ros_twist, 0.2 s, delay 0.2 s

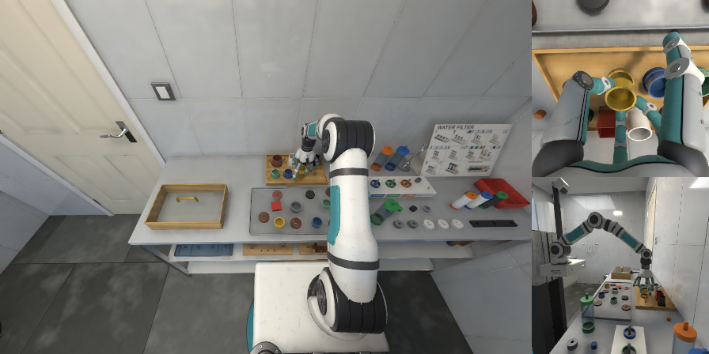R 699 -29 75, 0 0 -100, 82 57 0, 42, tips 0 -28 146, 90 -29 145, 17 24 147, -17 24 146, -89 -29 145. Base. Camera 21 186 820, 64 -1 -77, -1 -100 0

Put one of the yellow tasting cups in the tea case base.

twist: {linear: {x: 0.002, y: -0.001, z: -0.002}, angular: {x: 0.00, y: 0.00, z: 0.00}}
gripper: {position: 0.027}
thumb: {thumb_x: 0.000, thumb_y: 0.000, thumb_z: 0.000}
index: {index_x: 0.000, index_y: 0.000, index_z: 0.000}
middle: {middle_x: 0.000, middle_y: 0.000, middle_z: 0.000}
ring: {ring_x: 0.000, ring_y: 0.000, ring_z: 0.000}
little: {little_x: 0.000, little_y: 0.000, little_z: 0.000}
cmd_vel: {linear: {x: 0.000, y: 0.000}, angular: {z: 0.00}}
